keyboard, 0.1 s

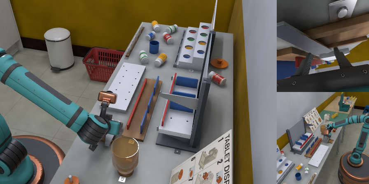R -94 845 808, 22 63 74, -96 0 29, 60. Base. Camera 868, 1 64 77, 100 -2 0

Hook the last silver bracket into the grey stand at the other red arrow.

> x21
